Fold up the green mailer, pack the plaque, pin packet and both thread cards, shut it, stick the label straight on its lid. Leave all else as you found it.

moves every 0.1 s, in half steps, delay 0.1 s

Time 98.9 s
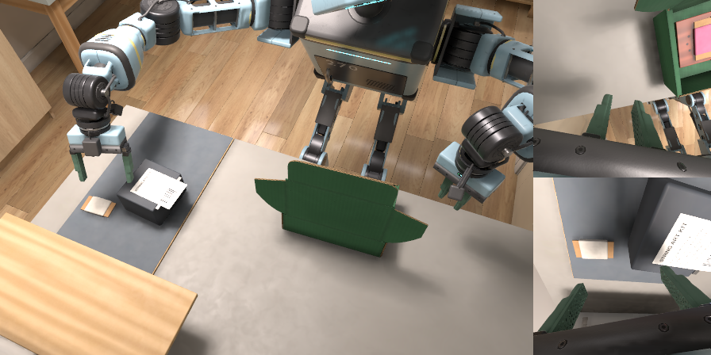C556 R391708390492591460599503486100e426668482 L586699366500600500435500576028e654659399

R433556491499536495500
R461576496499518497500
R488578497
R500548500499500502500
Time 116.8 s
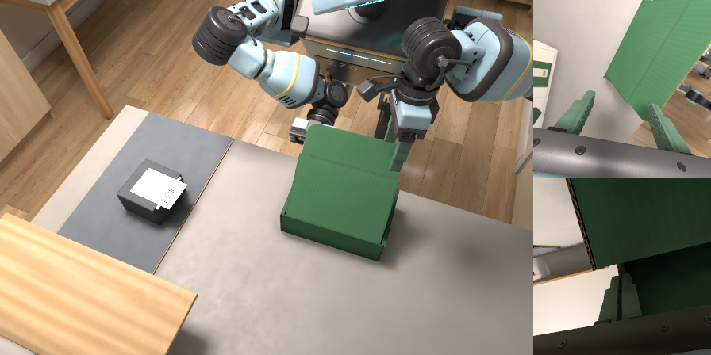C556 R509709392464521409593499463003e466653447 L546666373491598482518519596072e618644396

L444534513501522491500
L463550515
L488560528
L510560538e532520489
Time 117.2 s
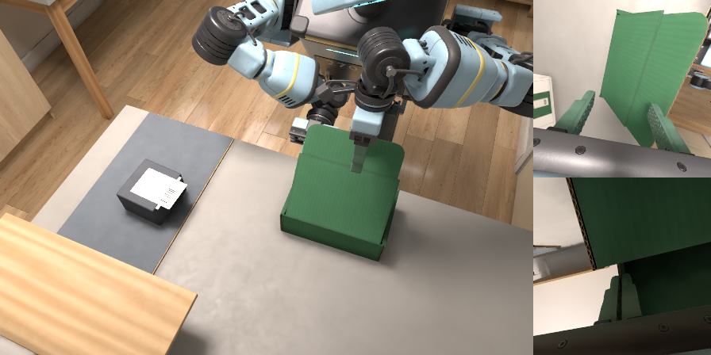C556 R509709392464521409593499463003e466653447 L535675377495599484533517593072e611648394

L514554531e528516491
L508552518500500500497e518522490
L501552505e511522490
L499550497500500500493
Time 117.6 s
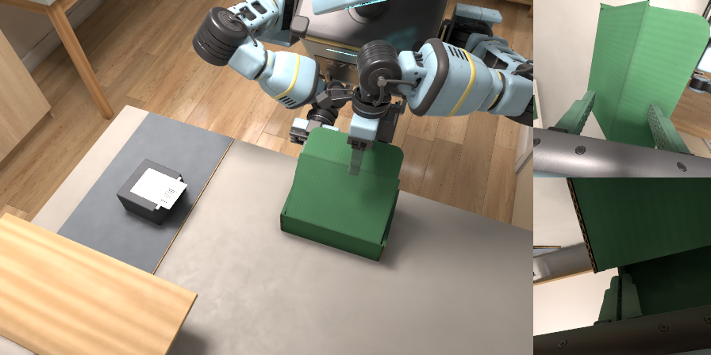C556 R509710393465521409593499463003e466653447 L537686383494598483533518593068e616652392

R501498498498500499500 L500550493
L497550489500500500493
L493544480
L491534472500500500495
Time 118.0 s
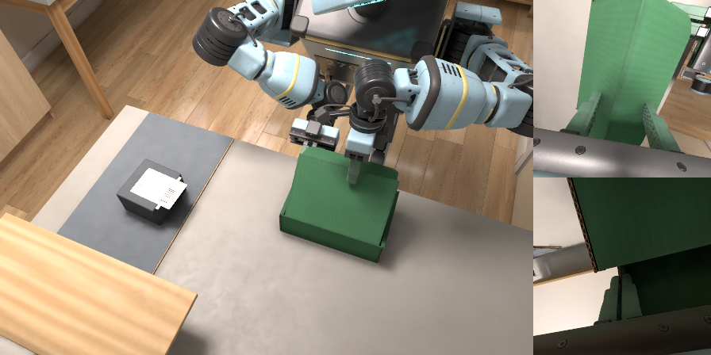C556 R509710392464521409593498463003e466653447 L537695381494599484533517593055e616656390

L494520478
hold
R502498501
L500506496
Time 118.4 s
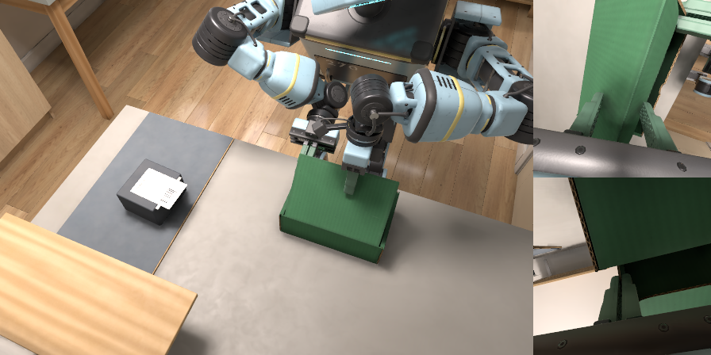C556 R509710392464521409593499463003e466653447 L536698378494599484533517593051e615658390

R502498501498498499515
hold
hold
hold
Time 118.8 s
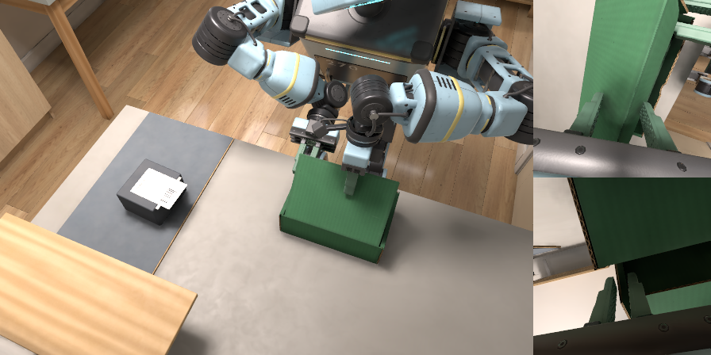C556 R509709392465520409593498464018e466653447 L536698378494599484533517593051e615658390

R501502503501502498500
R508498526506504497500
R518494548512508495500e511492497
R521490559518514492500e520484498
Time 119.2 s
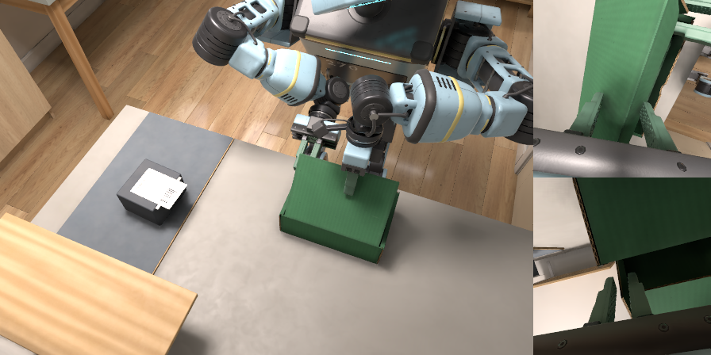C556 R511709398462525411592498461018e467652447 L536699378494599484533517593051e615658390

R515490557522516490500e522466506 L501504498497498501490
R487490546521514492500e495466520 L503512506489498503490
R457488533516512493500e460478532 L506520513480500507500
R434488522512518491500e440488539 L507524516477500507500
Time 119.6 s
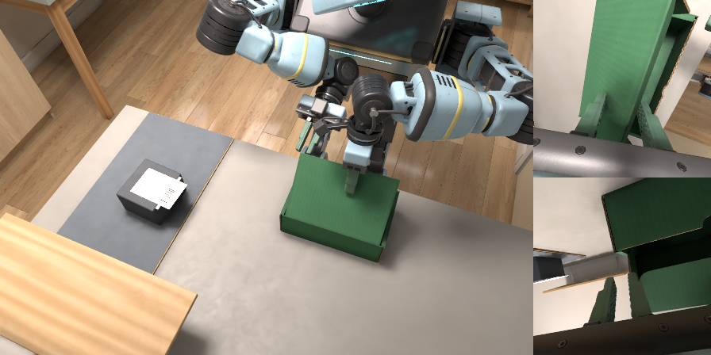C556 R509706408456540420587498451018e466647451 L536701380492597476533525591043e617658390

R423486513513526489500e438494542 L507524516477498507500
R424484499516528489500e440498543 L506524513477498507500
R425484486516528489500e448500541 L506526510476500509500
R426484475514530488500e458500536 L504526509478500510500
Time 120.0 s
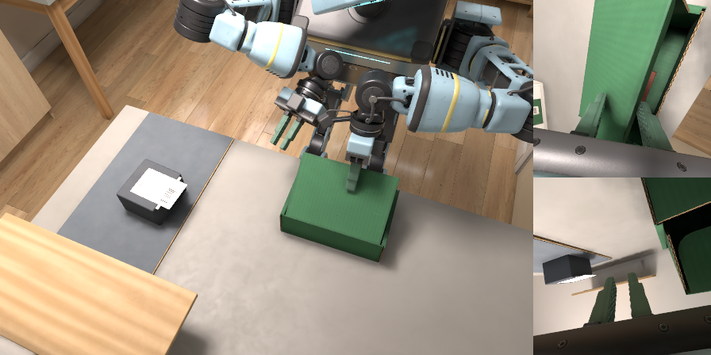C556 R492703408445552435575498434018e452646460 L537705383485590459530544585043e621658390

R431482467514530488500 L505526507479500508496
R432482462513528489500 L504526505478498506508
R432486462517526491518 L504526505481498505510
R435494464531512502500 L503518506501500498505e498502499
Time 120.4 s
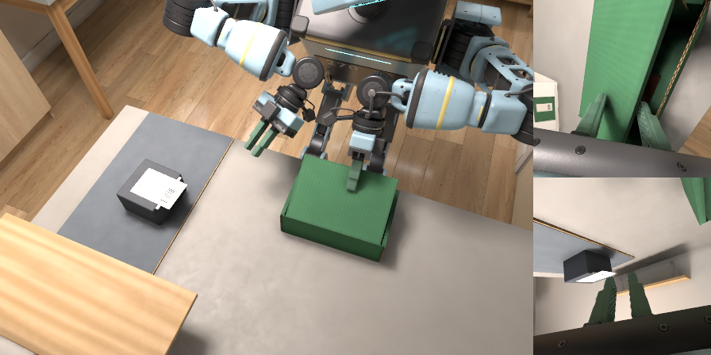C556 R477699400438563454560500420018e447647464 L538710385481581444527559576053e621660389

R442502468546494513500 L503506506524500491504e502496501
R443506471551486516500 L504498509535500488500
R443508471553484517500 L504498514535500488517
R441508470553484517500 L506504517535500488500
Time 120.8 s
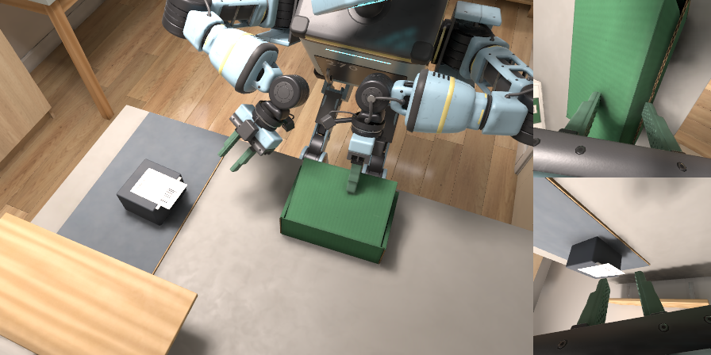C556 R464700393433569474563535430036e448648462 L539711387487592462531540587068e621660389

R441508470553484517500 L507510520534500490504
R443508471553486517500 L506522517526500492500
R443506471553484517500 L504532514515500495500
R443506471553484517500 L504536509506500497500
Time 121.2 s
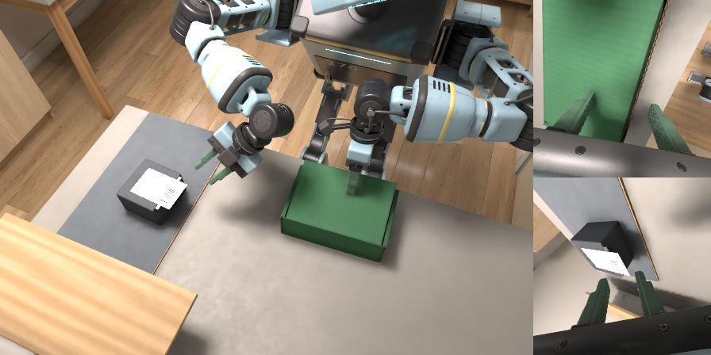C556 R451702387426567494562566458036e454651456 L540715390493598480532522592073e620663388

R446506473549486515500 L503536506
R466504482529492510500 L501524503e498504499
R490502494510496503500 L502504501
R500498500 L501472503
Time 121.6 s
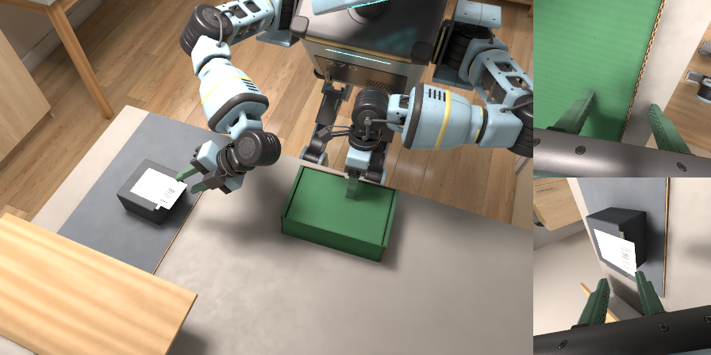C556 R444702383421561504559578479036e459654451 L540719391493598480532521592072e620665388

L501444498501500498460
L506440482505500499460
L510454467508500498460
L519476448511500497460
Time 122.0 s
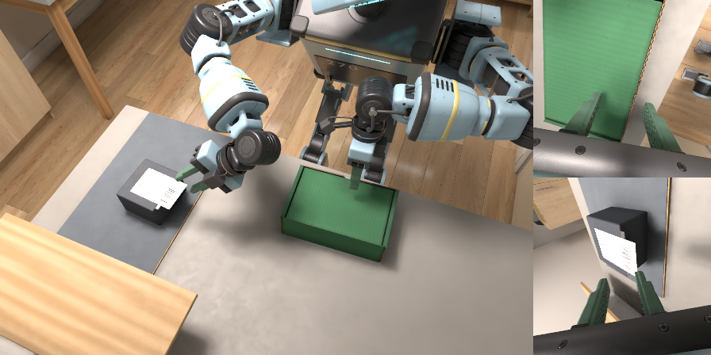C556 R444702383421561504559578479036e458654451 L541708387494598484533517593043e621661389

L523494437511500497460
L525502434511500497472e513510498
L525502434509500496500e510508499
L528500433510500494500e505508499
